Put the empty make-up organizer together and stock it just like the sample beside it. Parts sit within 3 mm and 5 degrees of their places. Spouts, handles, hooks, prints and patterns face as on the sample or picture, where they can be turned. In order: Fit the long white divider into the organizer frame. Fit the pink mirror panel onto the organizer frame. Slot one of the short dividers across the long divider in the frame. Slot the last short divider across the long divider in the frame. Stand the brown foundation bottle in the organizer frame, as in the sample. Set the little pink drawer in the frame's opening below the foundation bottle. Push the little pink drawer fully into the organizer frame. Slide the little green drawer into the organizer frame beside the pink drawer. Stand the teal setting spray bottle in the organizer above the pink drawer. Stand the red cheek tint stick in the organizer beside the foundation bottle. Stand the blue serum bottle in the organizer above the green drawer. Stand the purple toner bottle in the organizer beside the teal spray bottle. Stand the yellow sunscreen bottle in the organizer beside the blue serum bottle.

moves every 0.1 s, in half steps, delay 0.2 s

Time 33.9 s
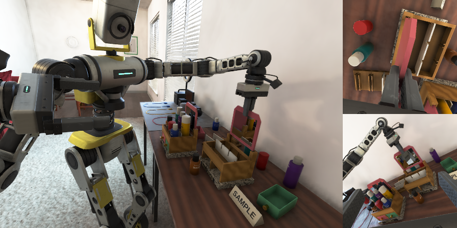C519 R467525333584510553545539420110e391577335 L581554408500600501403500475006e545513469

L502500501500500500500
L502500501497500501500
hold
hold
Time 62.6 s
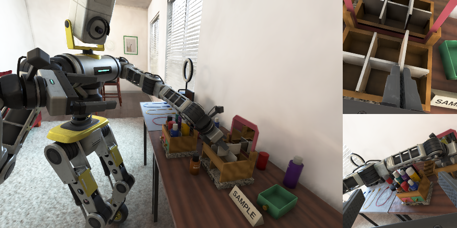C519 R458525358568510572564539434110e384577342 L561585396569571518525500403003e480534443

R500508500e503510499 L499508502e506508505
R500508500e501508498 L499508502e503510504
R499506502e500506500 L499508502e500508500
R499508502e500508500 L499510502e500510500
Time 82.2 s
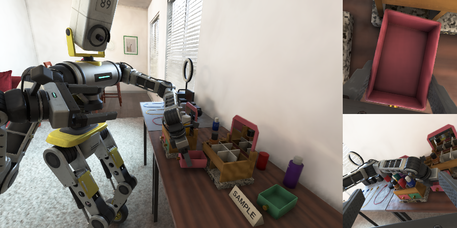C519 R458532358568510572564539434110e384584342 L525609406536593504513500401072e497545474

L504506502
L506502501
L510502503
L509502505
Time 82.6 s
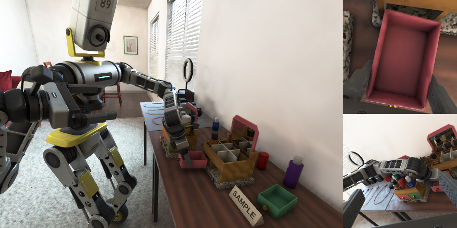C519 R458532358568510572564539434110e384584342 L525610406537593505513500401072e497546474

L506500505
L504500505
L504500505
L504500505
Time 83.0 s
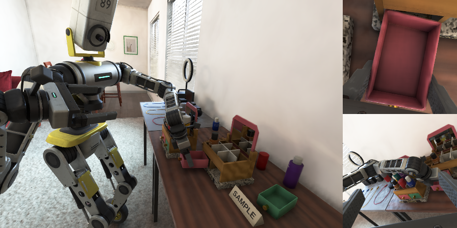C519 R458532358568510572564539434110e384584342 L527610407537593505513500401072e497546475

L507500504
L512500504502498501500
L513500502502496501500
L510500503500496500500
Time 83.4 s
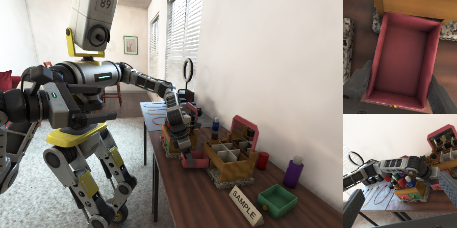C519 R458532358568510572564539434110e384584342 L528610407536593504513500401072e497545475

hold
hold
hold
L503500499501494498500
L506500496501490498500
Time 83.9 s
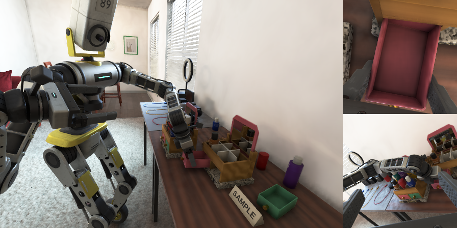C519 R458532358568510572564539434110e384584342 L529610407536593505514500401072e497545475

L515502497502486496500
L524502497502484496500
L533502501502488496500
L538502506
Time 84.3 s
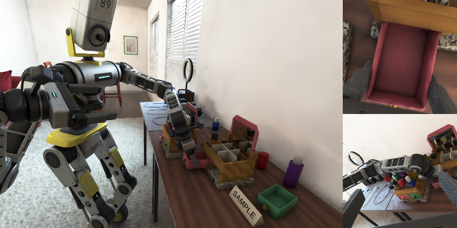C519 R458532358568510572564539434110e384584342 L531610407537593507520500402072e496546472

L534500508499498497500
L524500506
L513500502500500500500
hold
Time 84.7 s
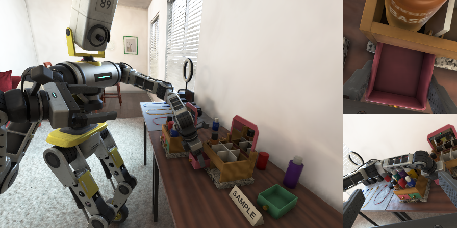C519 R458532358568510572564539434110e384584342 L539610408539592510526500403072e495545469

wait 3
L498500499
hold
L498502499
hold
hold
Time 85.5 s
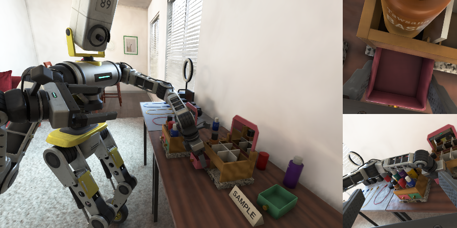C519 R458532358568510572564539434110e384584342 L540610408538592510526500403072e495545469

L498500499500500500511
hold
hold
hold
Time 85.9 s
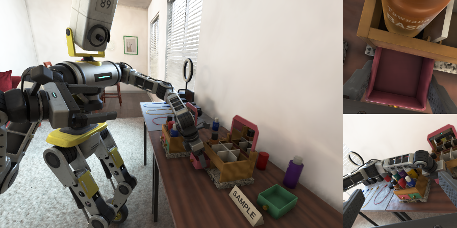C519 R458532358568510572564539434110e384584342 L539610408539591510526500403081e495545469

hold
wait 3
L502498501
hold
hold
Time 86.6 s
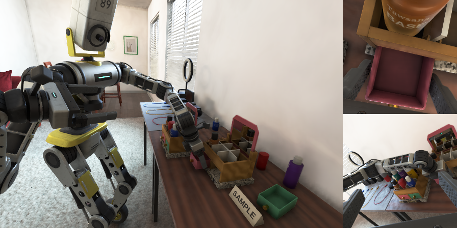C519 R458532358568510572564539434110e384584342 L539610408539592510526500403083e495545469

hold
L489502499
L476502494
L458502490501500498500
L446502486502500496500
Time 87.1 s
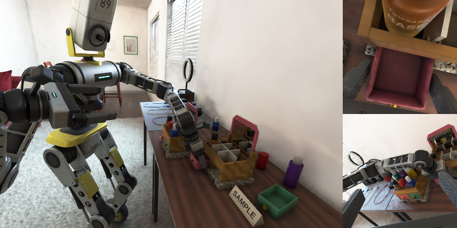C519 R458532358568510572564539434110e384584342 L539610408539592510526500403083e495545469

L453502487
L466500492501500498500
L484500496
L494502499
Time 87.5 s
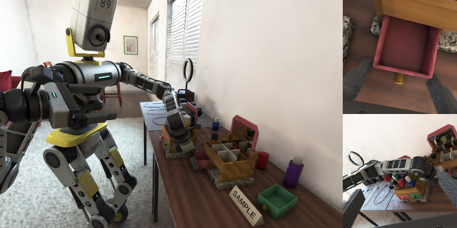C519 R458532358568510572564539434110e384584342 L529610405541591511526500403083e495546469

hold
L500500500500500500460
L500500500500500500460
L500500500500500500460
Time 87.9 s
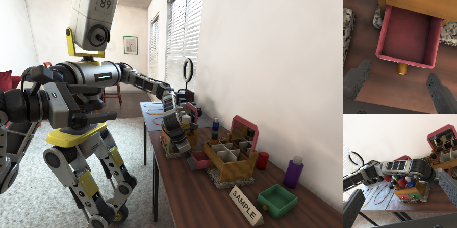C519 R458532358568510572564539434110e384584342 L527611405541591511526500403083e495546469

L500500500500500500486
hold
hold
hold
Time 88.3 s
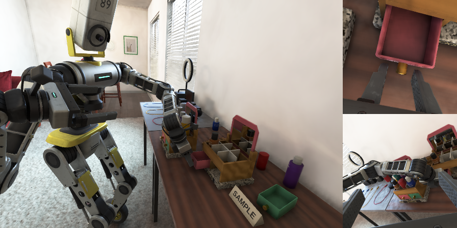C519 R458532358568510572564539434110e384584342 L527611405541591511526500403036e495546469

hold
L512500504
L521500506
L534500508
L544500511
L547500513
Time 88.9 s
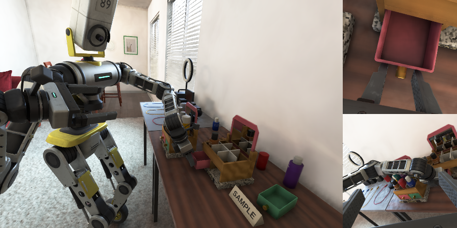C519 R458532358568510572564539434110e384584342 L529611405541591511526500403036e495546469

L546500512
L538498508
L532500507
L524502506
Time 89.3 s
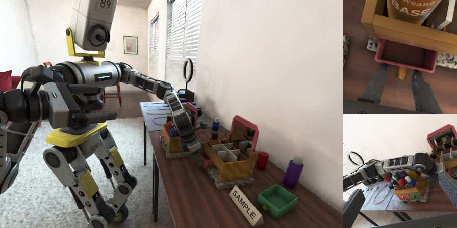C519 R458532358568510572564539434110e384584342 L538611408541591511526500403036e495546469

L516500504
L508500502
hold
hold
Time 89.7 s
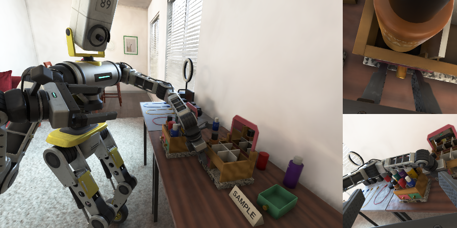C519 R458532358568510572564539434110e384584342 L544611409541591511526500403036e495545468

L500500500
L500498500
L498488499
L494474499
L490454497
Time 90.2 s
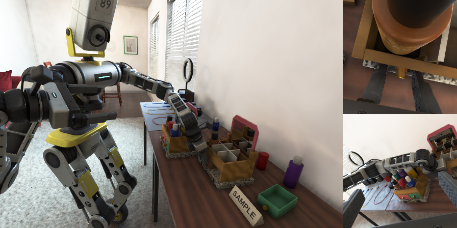C519 R458532358568510572564539434110e384584342 L544611409541591511526500403036e495545468

L486438497
L485426495
L484422496
L486412497
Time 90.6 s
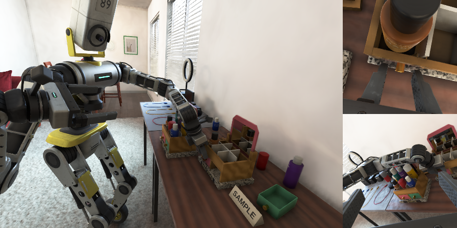C519 R458532358568510572564539434110e384584342 L543603409541590511525500403036e497541470

L488402496501500498500
L498394499502500492500
L510392503505500487500
L520390506505500482500
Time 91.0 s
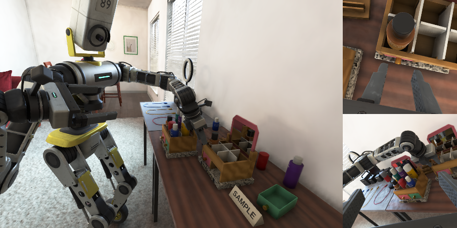C519 R458532358568510572564539434110e384584342 L539583408542590511525500403036e499532472

L522390505505500482500
L522398505504500484500
L518410505505500487500
L512436504503500490500
